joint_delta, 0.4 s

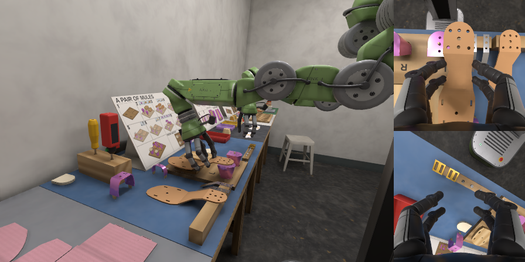R joints -2 -33 86 56 126 140 8, 451 -183 103, 1 0 -100, -50 87 0, 58, tips 19 -37 146, 18 37 146, -18 37 146, -18 -38 147. L joints -3 24 55 9 67 -154 -21, 509 173 74, -46 0 -89, 0 100 1, 45, tips 19 30 146, 18 -31 146, -18 -34 147, -18 34 146. Torso joints 712. Base. Camera 286 757 347, 39 -88 -26, -91 -42 4

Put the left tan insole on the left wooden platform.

R499499501500499501500501t500500500i500500500m500500500r500500500 L500497496507497506495485t500495499i500508498m500509498r500492498 B500500500
